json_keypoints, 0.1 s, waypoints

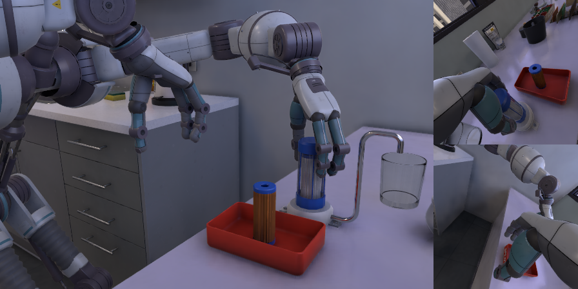R 593 -214 193, -1 0 -100, 45 89 0, 85, tips 21 5 154, 30 111 155, 6 111 155. L 838 -75 124, 0 0 -100, -61 79 0, 73, tips 21 -11 153, 30 -104 155, 6 -105 154. Camera 907 -807 367, -33 90 -28, 94 34 -2
{"right": {"points": [594.0, -213.7, 312.9, 569.4, -260.7, 193.1, 617.2, -166.9, 192.7], "thumb": [21.4, 5.0, 153.6], "index": [30.1, 110.7, 155.1], "middle": [5.6, 110.5, 154.7]}, "left": {"points": [838.1, -74.6, 244.2, 809.2, -38.3, 124.1, 865.8, -111.9, 124.2], "thumb": [21.3, -11.3, 153.0], "index": [29.7, -104.4, 154.6], "middle": [5.8, -104.6, 154.4]}}

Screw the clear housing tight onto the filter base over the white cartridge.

{"right": {"points": [594.2, -213.6, 312.5, 569.5, -260.7, 192.7, 617.3, -166.8, 192.3], "thumb": [21.5, 5.0, 153.6], "index": [30.0, 110.9, 155.0], "middle": [5.6, 110.8, 154.7]}, "left": {"points": [837.6, -75.1, 243.3, 796.1, -55.1, 123.2, 878.8, -97.4, 123.5], "thumb": [21.3, -12.1, 152.9], "index": [29.7, -104.2, 154.7], "middle": [5.8, -104.0, 154.3]}}
